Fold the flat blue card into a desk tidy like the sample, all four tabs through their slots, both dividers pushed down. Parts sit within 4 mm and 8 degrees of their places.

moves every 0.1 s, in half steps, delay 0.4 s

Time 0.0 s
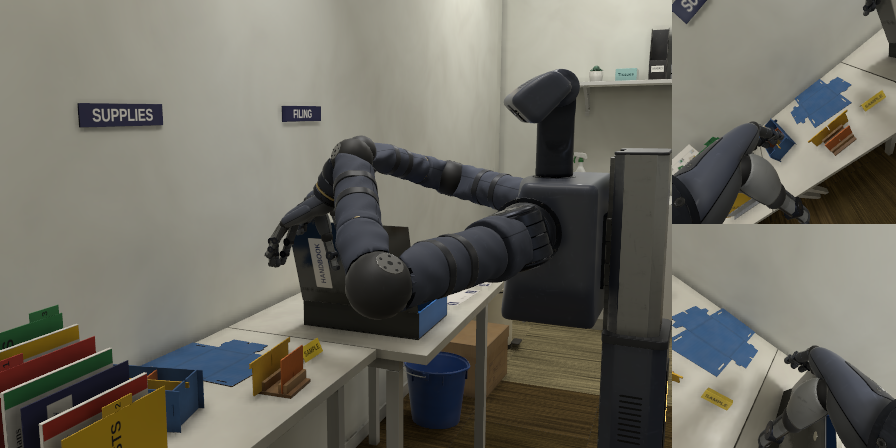C509 R489572669500600500411500546096t515488623i521606624m504606625r487607622l472604602e574544705 L485570571500600500588500453096t515512623i521394624m504394625r487393622l472396602e514561490

hold
Lm500502500
Li498500500m500519499r500511501l500502501
Li496500500m500544485r500542494l502524507
Li495500500m501556462r502564467l506554496
Li496500500m502543456r503553448l507562468
Lm502520467r502525452l504540454
Lm501505486l502514464
Lm501502493
Lm500500495r500500498l501500497
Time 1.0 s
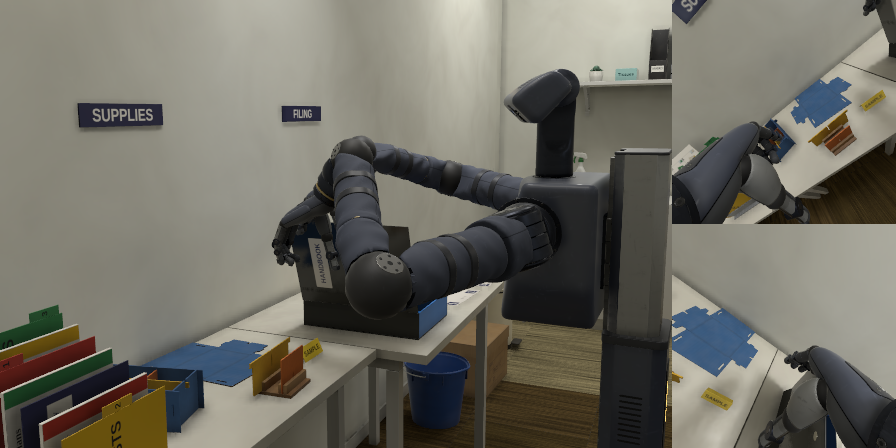C509 R489572669500600500411500547096t515488623i521606624m504606625r487607622l472604602e574544705 L485570571500600500588500453077t515512623i517395624m505446601r488448605l476435606e514561490

Rm500498500 Lr500500499l501500498
Ri498500500m500481499r500489501l500498501 Ll501500498
Ri496500500m500456485r500458494l502476507
Ri495500500m502444462r502436467l506446496 Ll500500498
Ri496500500m502457456r503447447l507438468
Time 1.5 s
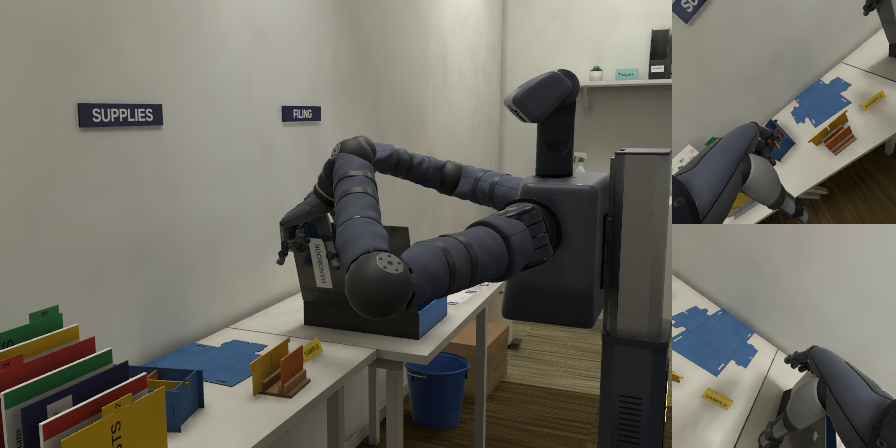C509 R489572669500600500411500547096t515488623i521606624m504606625r487607622l472604602e574544705 L485570571500600500588500453071t515512623i515395624m506457575r490460567l479462563e514561490

Rm502480467r502475452l504460454
Ll500499499
Rm500498493l501500485
Rm500500495r500500498l501500497
R500496500r500500499l501500498 L500496500
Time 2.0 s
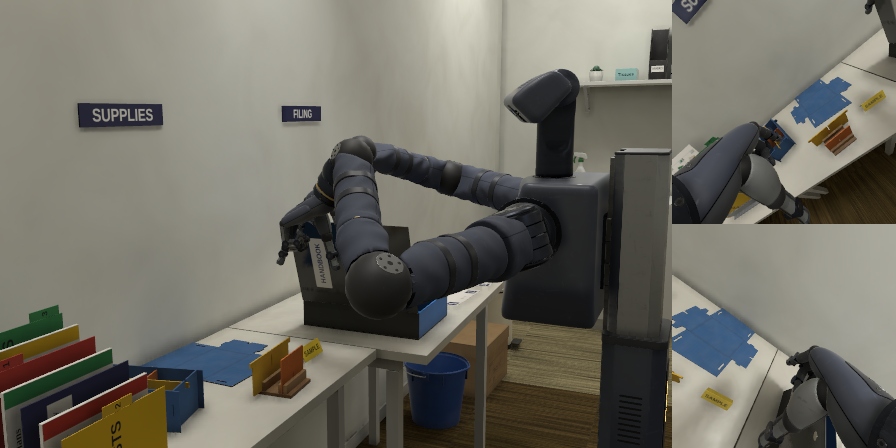C509 R489572669500600500411500547073t515488623i516605624m506546586r490540582l478542588e574544705 L485570571500600500588500453072t515512623i515395624m506456574r490460566l479462561e514561490

R500488500e500488500 L500488500e500488500
R500476500l500500498e500476500 L500476500e502476499
R502466499l500500498e500466500 L502466499e502464499
R502458499e500460500 L503458501e498460501
R500448500e499452498 L500448500e496456505
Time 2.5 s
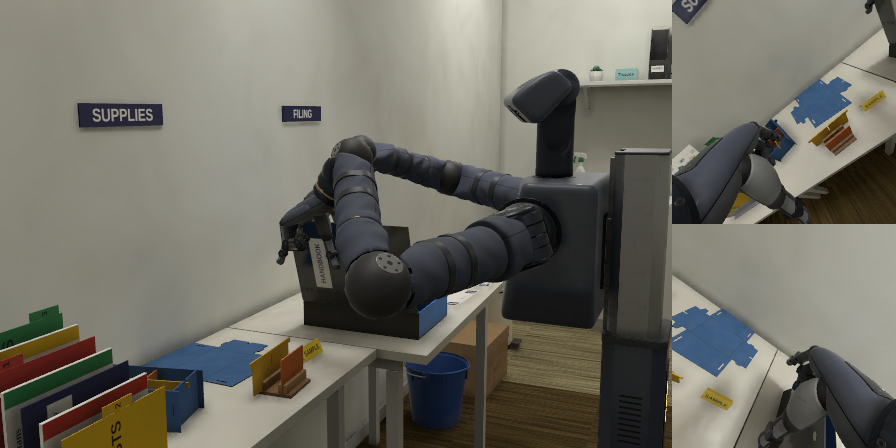C509 R489571669500600500411500547072t515488623i515605624m506543574r490540567l479539562e574543705 L485569571500600500589500453072t515512623i515395624m506456574r490460566l478461560e514561490

R500448500e500452500 L500448500e498454504
R500454500e500454500 L501454502e498456501
R500454500e500456500 L501454502e498456501
R501454502e500456500 L500454500e500456500
R500458500e501456502 L500456500e502456499
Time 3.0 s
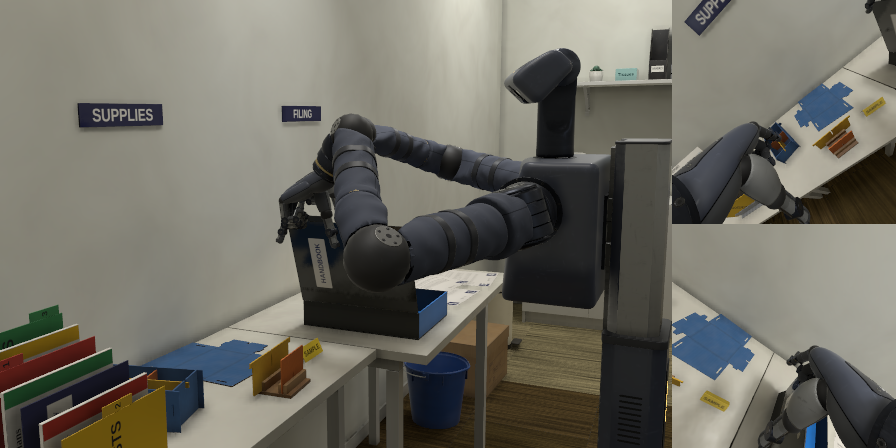C509 R489559669500600500412500547072t515488623i515605624m506544574r490540567l478539560e574534705 L485558571500600500589500454072t515512623i515395624m506456574r490460566l478461560e513552490

R500460500e501456502 L500458500e502456499
R502454499e500456500 L500456500e500456500
R502454499e500456500 L500456500e500456500
R500456500e500456500 L503456501e500456500
R500456500e500456500 L503456501e500456500
